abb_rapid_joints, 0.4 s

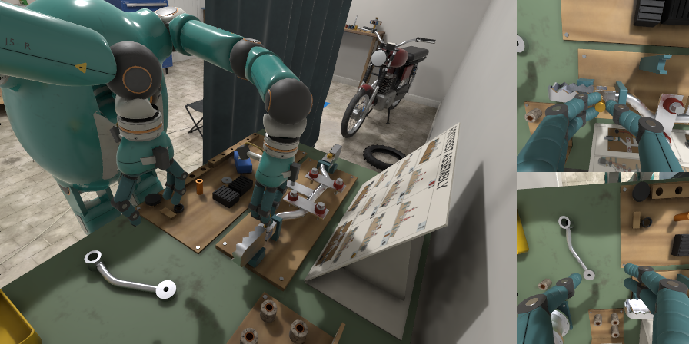R joints 118 67 -103 112 109 -71 -27, 428 -179 993, -1 0 -100, 1 100 0, 60, tips 0 -39 145, 12 38 146, -12 38 147. L joints 99 16 -66 45 85 -92 -41, 576 -26 951, -1 -4 -100, -1 100 -4, 6, tips 0 12 146, 12 -11 147, -12 -13 147. Torso joints 472. Base. Camera 762 -406 1346, -41 71 -57, 83 55 9
T_ROB_R: MoveAbsJ [117.9,66.8,-102.6,112.1,108.6,-71.4,-27.1], vmax, fine, tool0;
T_ROB_R: g_MoveTo 59.8;
T_ROB_R: Set_thumb [0.0,-39.0,145.4];
T_ROB_R: Set_index [11.5,37.9,146.5];
T_ROB_R: Set_middle [-11.5,37.8,146.7];
T_ROB_L: MoveAbsJ [99.0,16.2,-66.2,45.1,84.9,-91.7,-40.8], vmax, fine, tool0;
T_ROB_L: g_MoveTo 6.4;
T_ROB_L: Set_thumb [0.0,11.7,146.1];
T_ROB_L: Set_index [11.5,-10.7,147.3];
T_ROB_L: Set_middle [-11.5,-12.9,146.8];
Set_torso [471.6];
Set_base [0.0,0.0,0.0];

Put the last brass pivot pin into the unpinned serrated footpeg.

T_ROB_R: g_MoveTo 60.4;
T_ROB_R: Set_thumb [0.0,-39.6,145.4];
T_ROB_R: Set_index [11.5,38.5,146.3];
T_ROB_R: Set_middle [-11.5,37.7,146.5];
T_ROB_L: MoveAbsJ [100.3,16.4,-65.1,45.0,85.5,-92.8,-40.8], vmax, fine, tool0;
T_ROB_L: g_MoveTo 17.2;
T_ROB_L: Set_thumb [0.0,17.7,145.9];
T_ROB_L: Set_index [11.5,-16.9,147.1];
T_ROB_L: Set_middle [-11.5,-18.7,146.7];
Set_base [0.0,-0.1,0.0];
